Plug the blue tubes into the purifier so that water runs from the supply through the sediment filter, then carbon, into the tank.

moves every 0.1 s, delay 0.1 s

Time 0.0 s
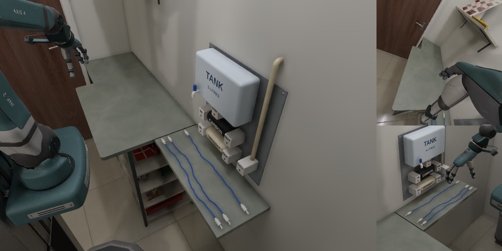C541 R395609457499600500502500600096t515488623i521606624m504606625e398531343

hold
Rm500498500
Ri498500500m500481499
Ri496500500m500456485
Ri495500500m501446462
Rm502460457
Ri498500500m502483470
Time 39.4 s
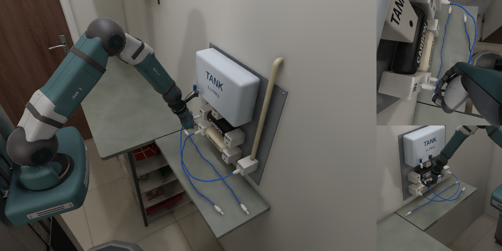C541 R503683471523556580515579440000t518539607i519554609m507545563e446562408

R516498511501500499500t503520487
Ri505480485m500500501
Rt502519488i504481487
R515499511t502516490i504483489
Rt502514492i503485491m500500501
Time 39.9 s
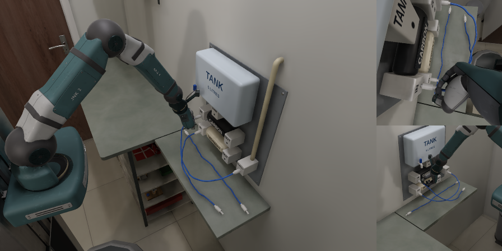C541 R504683471523556580515579440000t518539606i519554608m507545564e446563408

Rt501511494i502487493m500500502
R515499512t501508496i502490495m500499503
R516498513t500505498i501493497m500499503
R517498514t500504498m500499503
R518499514i501493498m500500503
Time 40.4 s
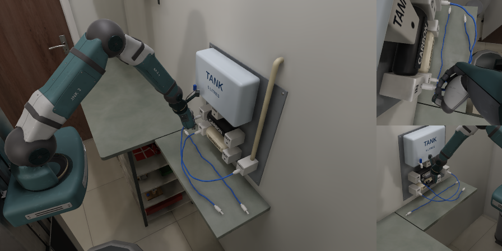C541 R504682471523556579515579440000t518539606i519555608m507544568e446563408

R517499515
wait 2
Rm500500501
hold
R517499516
hold
R518498516
hold
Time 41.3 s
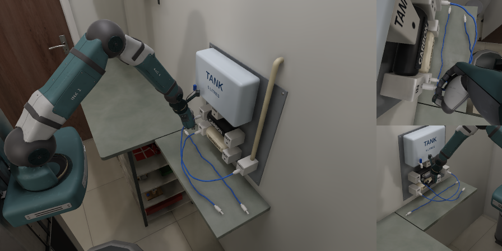C541 R504683471524556579514579440000t518539605i519555607m507544571e447563409

hold
R509499508
R502500501i501493499
R500502501500498499500t500502500i500496499m500500501
R500501503500497499500t500497500i499503500m500500502
R498501503501496496500t501495500i499508499
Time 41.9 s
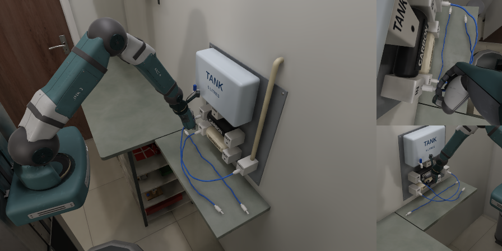C541 R505682470523555580517579441000t516538606i519554608m507543572e446562408

R498501502502494494500t501494501i499509500m499500502
R497501501502493494500i499505500m499500502
R497500500502494494500
R498500499m500500501
hold
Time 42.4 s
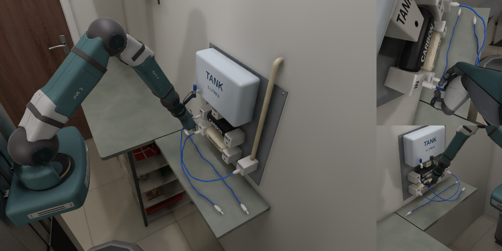C541 R503683471521550584530579446006t517532607i518562608m506543574e446562408

R501500499
hold
Rt500505499i500495500
R500501501
R500502501t500504500i500495500
Ri500495500
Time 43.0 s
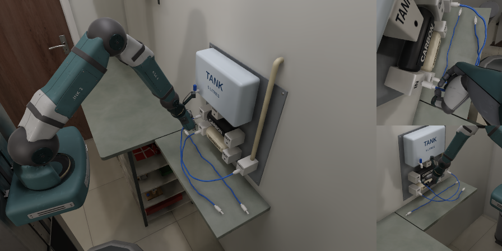C541 R503683471521550584530579446000t517536606i518558608m506543574e446562408

Ri500495500
Rt501501500i501495500
Rt500497500i501495499
Ri501494499
R501500501i501494498
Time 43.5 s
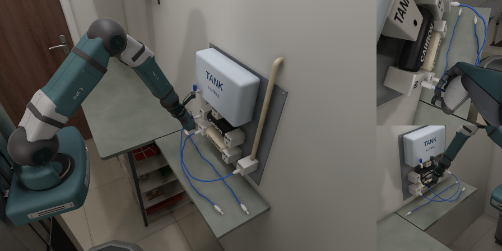C541 R503683471521550584530579446000t518534606i519552609m506543574e446562408

R501498501t501505498i501496497
R502497502t501515493i502488491m500500497
R505498503t503523487i504481484
R508498504t503524484i505479482m500500497
R510498506501501500500m500500497
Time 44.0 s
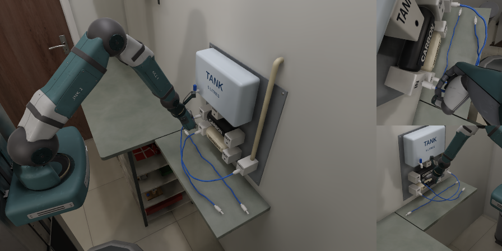C541 R504683471521551584529578445000t518537605i519551608m506543571e446562408

R513498509m500500497
R514498511m500500497
R515498512m500500497
R514499511m500500497
Rm500500497
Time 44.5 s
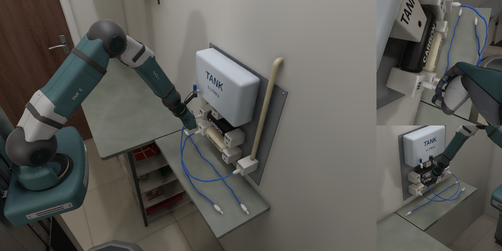C541 R505683472521551584529579445000t518537605i519551607m506544567e447563408

R513497509t503522486m500500497
hold
R512497508i505480484m500501498
R508498506t503520488i505481486
R504498503t503519488i504481486m500501499
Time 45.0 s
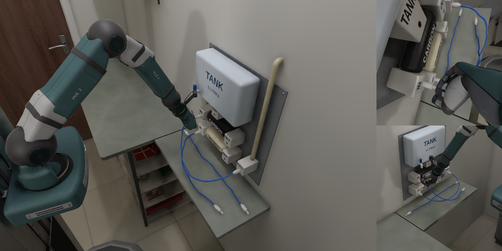C541 R505683472521550584529579445000t518537605i519551607m506544563e447563408

R499499500500499500500t503519489i504482487
R495499499
R495499499t503519489
hold
R497500500
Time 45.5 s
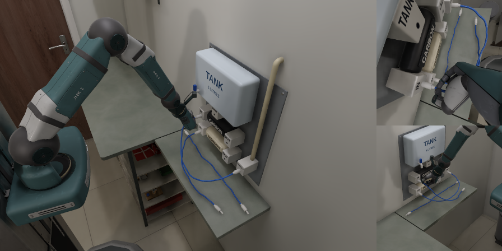C541 R504682471521550584529579446000t517537606i519551608m506545563e446562408

hold
hold
hold
hold
R499500498t503518489i504483487
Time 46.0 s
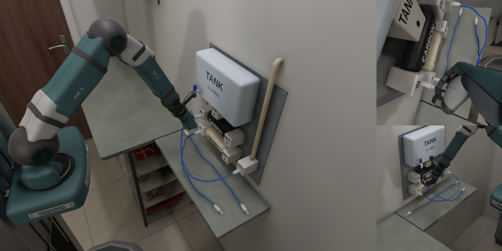C541 R504682472521550584530579446000t517537606i519551608m506545563e446562408

R500500498t501511493i502490491m500500503
Rt500498498i499505497m500501505
Rt500489500i498516499m500499509
Rt499486502i497517500m500499505
R500498498500500499500i498513501m500500504
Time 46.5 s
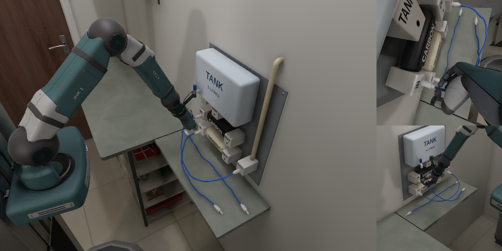C541 R504682471521550584530579446015t517526607i517567608m506544571e446562408

R500494491499496497500t500496500i500504500m500500504
R499489480496491494500t500500499
R499487467493484489500i500499500
R500488457490479485500
R502494448487476482500
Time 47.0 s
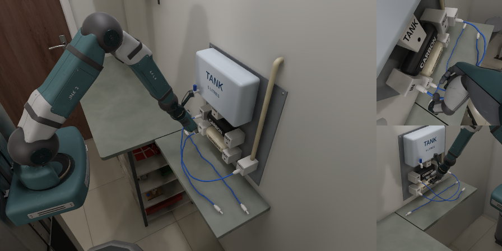C541 R503678459511556582552567448017t517525606i517569608m506544574e445555400

R504501443485476481500
R506508440484478482500
R507511440483480483500
R509514441482482484500
R510516441482484485500
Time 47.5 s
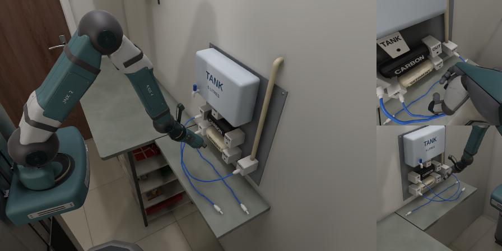C541 R506682427502576565587531461017t517525606i517569608m506544574e450553388

R512518442481485486500
R513519443480485487500
R513522444478485488500
R514524445477484488500
R516525448475483488500
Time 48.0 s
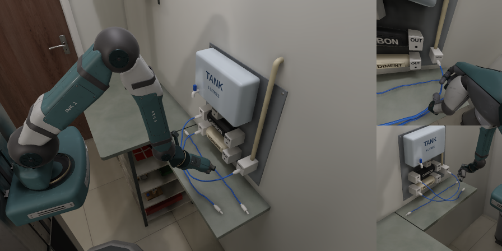C541 R512694397508594534598497483017t517525606i517569608m506544574e462560377

R517527452473481488500
R517528460472479489500
R516528468472479490500
R514526479472478490500
R513525488473477491500
